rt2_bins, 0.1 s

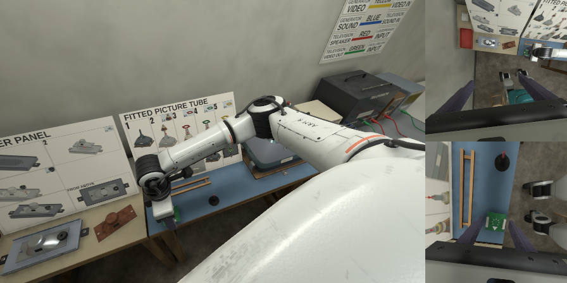R 403 -64 27, 0 -1 -100, -96 28 0, 73. L 364 242 545, 0 0 -100, 0 -100 0, 128. Base. Head -36 46. Camera 136 -47 616, 56 -40 -72, -58 -81 0

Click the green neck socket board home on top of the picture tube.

0 128 128 126 128 128 128 110 128 128 128 128 128 128 0 128 128 128 128 128
